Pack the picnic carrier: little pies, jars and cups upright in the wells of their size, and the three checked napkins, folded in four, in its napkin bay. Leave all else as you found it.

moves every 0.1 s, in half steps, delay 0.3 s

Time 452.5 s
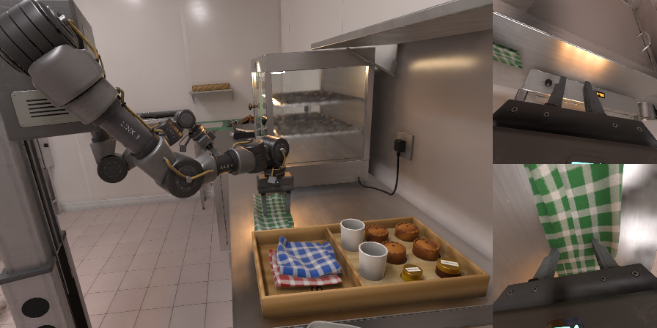C517 R516616474501600500400501494062e453562427 L470589548557581514477500597033e375579510

R504480438499500493500
R507486426501500494500
R505492421501500494497
R506496423499500493500
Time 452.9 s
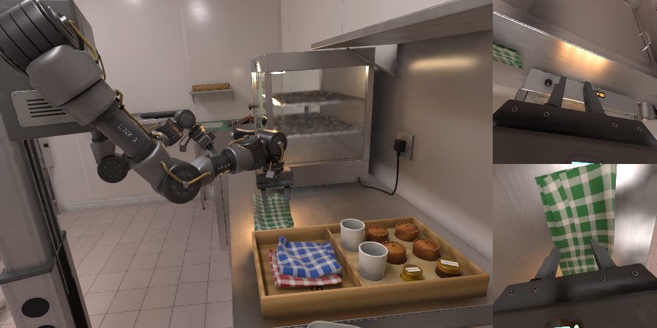C517 R516610469505600500400505494058e452564423 L470589548557581514477500597033e375579510

R507506433
R508516445
R506518460
R506514473
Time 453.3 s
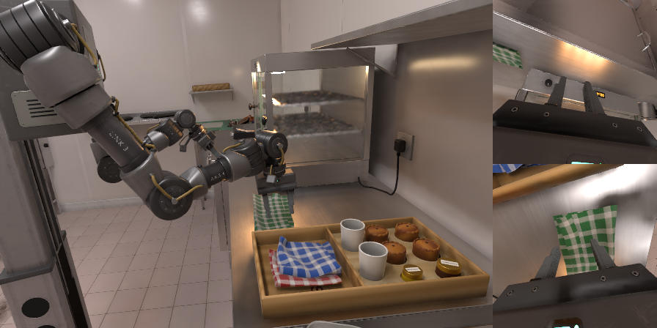C517 R517608455509600501401509495058e447569413 L470589548557581514477500597033e375579510

R503508486
hold
hold
R500500500
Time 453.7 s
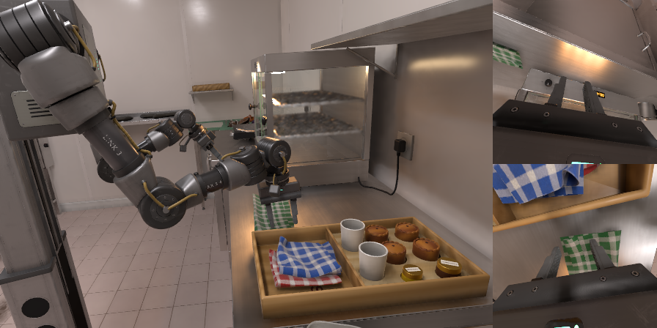C517 R519611444510599500401510495055e445571409 L470589548557581514477500597033e375579510

hold
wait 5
R503504499
R504508500501500503500
R507514499500500504500
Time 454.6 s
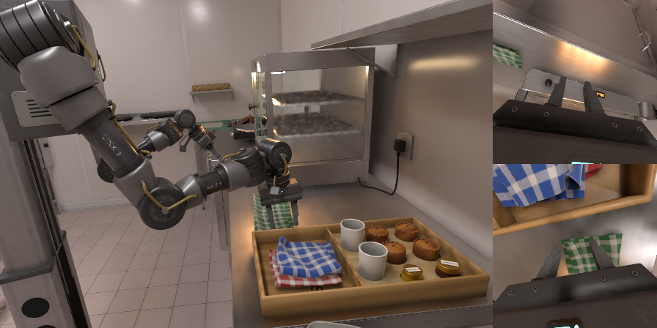C517 R519611444510599500401510495055e445571409 L470589548557581514477500597033e375579510

R511516501499500506500
R513516501499500506500
R515512501500500504500
R515506501501500503500
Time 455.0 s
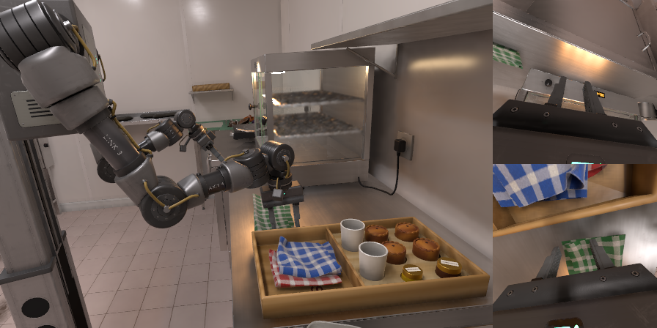C517 R520614443508600500400508495055e446570409 L470589548557581514477500597033e375579510

R518500501
R520500502
R520500502
R520498502
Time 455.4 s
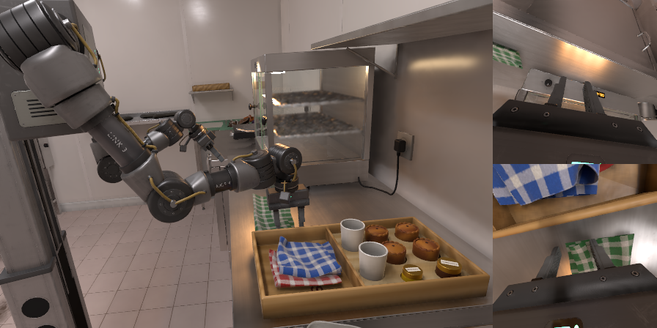C517 R523616444505600500400505495055e450568411 L470589548557581514477500597033e375579510

R517500502
R515500501
R511500501
hold
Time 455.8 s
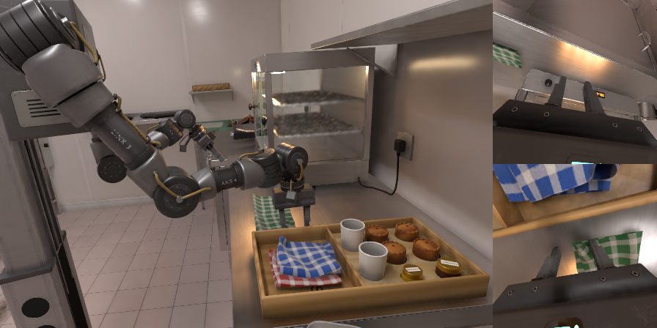C517 R527616444505600500400505495055e453566413 L470589548557581514477500597033e375579510

hold
hold
R500500500
hold
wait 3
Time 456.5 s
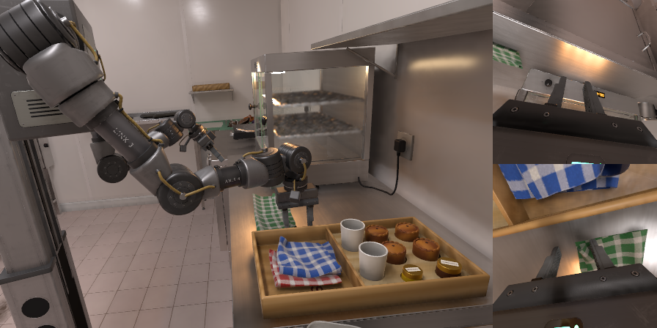C517 R529616444505600500400505495055e455565413 L470589548557581514477500597033e375579510

R500498504
R499498511
R498500517
R497500521
R497500526
R499498527
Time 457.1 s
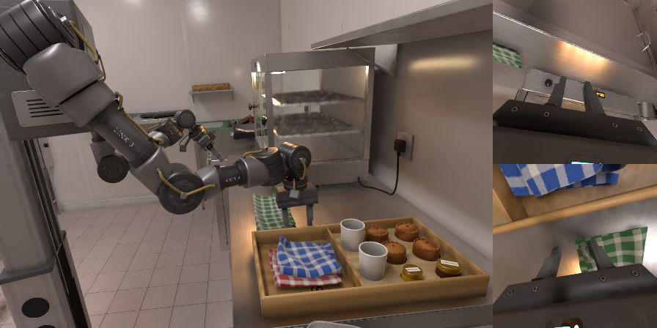C517 R529615445505600500400505495055e455565414 L470589548557581514477500597033e375579510

R497500526
R497500526
R495500525
R498498524
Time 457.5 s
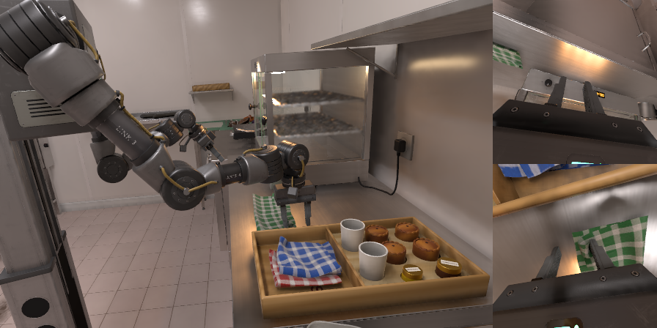C517 R529615451505600500400505495055e456564416 L470589548557581514477500597033e375579510

R498500524
R498500524
R498500520
R499500515
